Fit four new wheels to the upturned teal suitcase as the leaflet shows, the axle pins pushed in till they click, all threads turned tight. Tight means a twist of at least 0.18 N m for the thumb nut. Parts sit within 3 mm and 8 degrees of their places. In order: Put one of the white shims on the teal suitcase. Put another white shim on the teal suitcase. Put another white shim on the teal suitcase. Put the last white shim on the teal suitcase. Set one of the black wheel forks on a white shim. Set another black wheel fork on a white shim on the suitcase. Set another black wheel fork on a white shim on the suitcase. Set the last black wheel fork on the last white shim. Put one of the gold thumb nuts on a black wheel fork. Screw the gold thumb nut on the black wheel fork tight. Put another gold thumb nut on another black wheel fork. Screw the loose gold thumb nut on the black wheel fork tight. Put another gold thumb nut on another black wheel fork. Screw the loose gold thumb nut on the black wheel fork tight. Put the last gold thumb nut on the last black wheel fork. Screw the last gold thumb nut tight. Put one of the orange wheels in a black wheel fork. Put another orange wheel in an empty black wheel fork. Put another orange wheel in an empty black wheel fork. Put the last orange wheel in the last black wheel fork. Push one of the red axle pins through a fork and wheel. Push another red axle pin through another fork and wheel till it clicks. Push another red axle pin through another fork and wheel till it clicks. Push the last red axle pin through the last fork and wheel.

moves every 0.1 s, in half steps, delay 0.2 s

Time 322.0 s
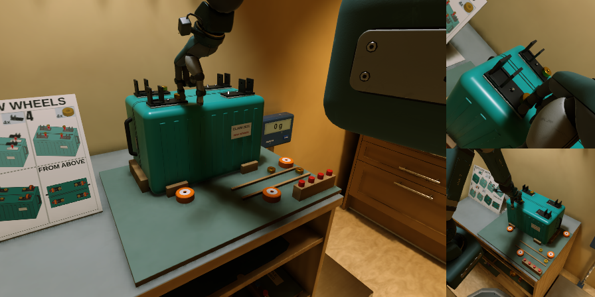C524 R478531396502600498435503576040t515507624i515580626m506543574e526400346

R481500532500502500500i500510500
R496500537500504500500i498513500
R513500533500506500500i498512499
R531500523500508500500i498507499
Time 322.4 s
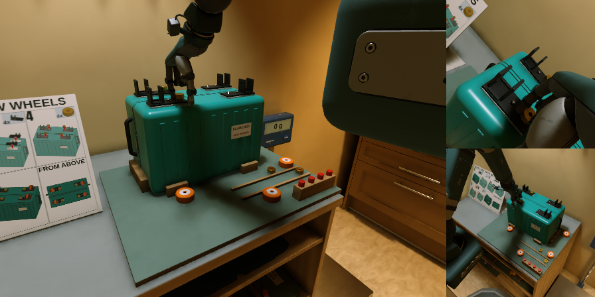C524 R474531401502600498435503576043t515507624i518586626m506543574e525402348

R534500507500506500500i498501500
R530500490500504500500i499497500
R521500487i499495500
R512500492i500494500
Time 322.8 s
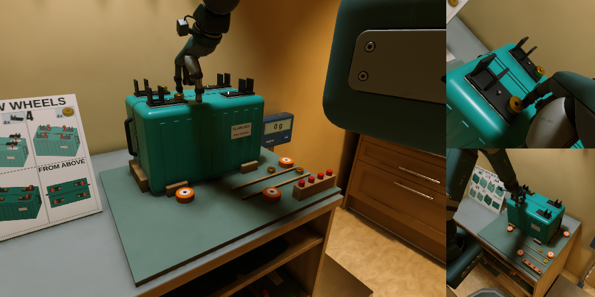C524 R480531403502600498438503579046t515507624i515592625m506543574e527402349

hold
Ri501497500
hold
R499500492
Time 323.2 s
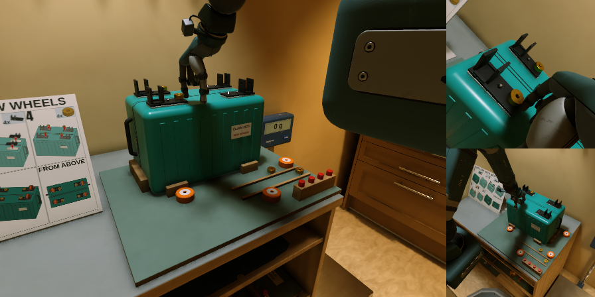C524 R482531402502600497439503579044t515507624i515587625m506543574e528401348

R501500478500498500500i501499501
R496500470500496500500
R483500470500492500500
R471500478500492500500
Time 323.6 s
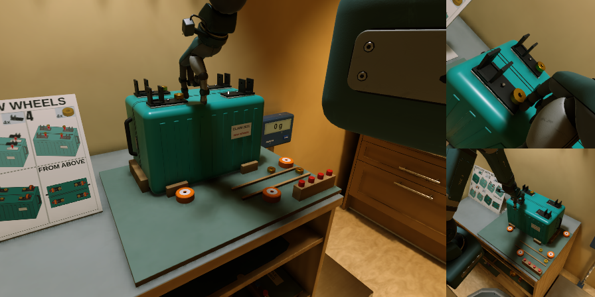C524 R482531399502600497438503578043t515507624i514586625m506543574e528400347

R464502493500492500500
R465502510i501504500
R472502522i501507500
R481500532500502500500i500510499
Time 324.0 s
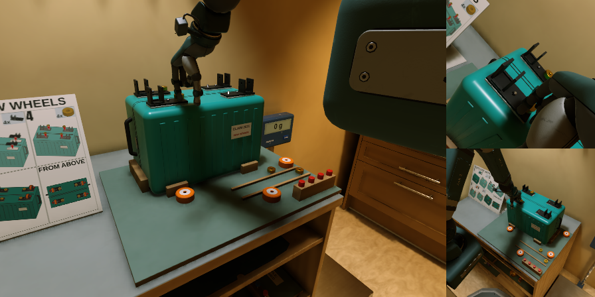C524 R477531396502600498435503576040t515507624i516579626m506543574e526401346

R498500537500504500500i499512499
R515500533500506500500i498511499
R529500522500508500500
R534500506i498499500
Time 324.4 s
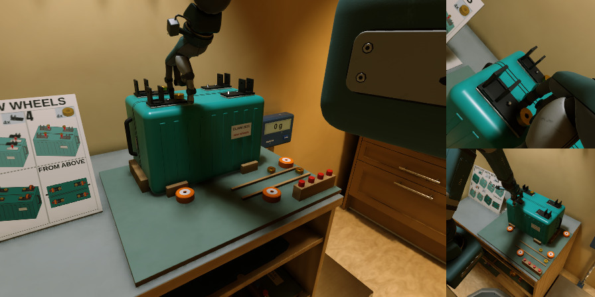C524 R475531402502600498436503577045t515507624i517590625m506543574e525403348

R530500490500504500500i499496500
R526500478i499495500
R523500467
R506500462500496500500i501495500
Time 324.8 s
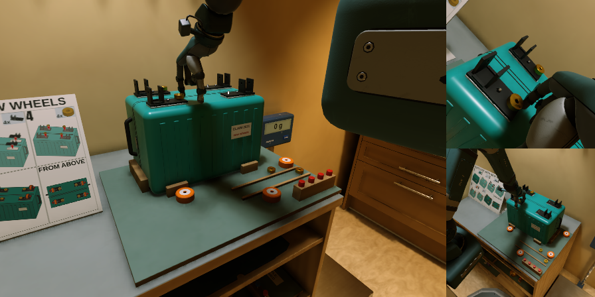C524 R481531401502600497439503579045t515507624i514590625m506543574e528401348

R484500465500492500500
R468500479500490500500i501500500
R458500495500492500500
R461500511
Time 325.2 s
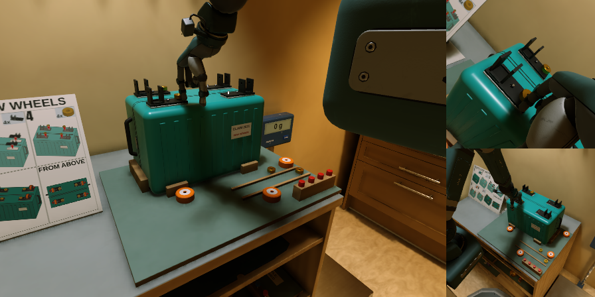C524 R480531395502600498435503576043t515507624i515586625m506543574e527400345

R472500522
R489500531500502500500
R508500535500506500500
R524500532500508500500i499500500
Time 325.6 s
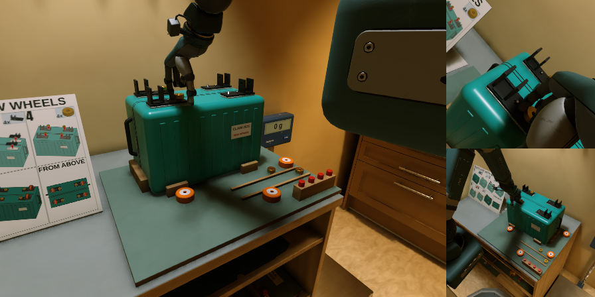C524 R474531399502600498434503575043t515507624i516587625m506543574e524402347

R536500524500510500500
R535500516i497497500
R521500506500504500500i498495501
hold
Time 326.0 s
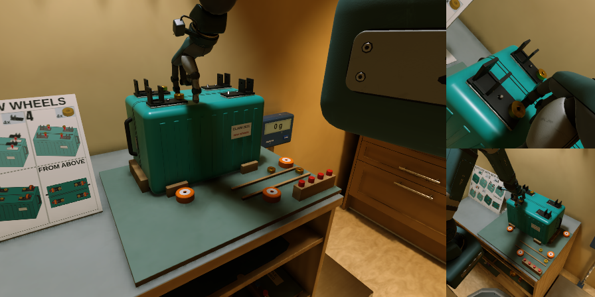C524 R479531404502600497438503579044t515507624i515588625m506543574e527402349

Ri501500500
hold
hold
hold
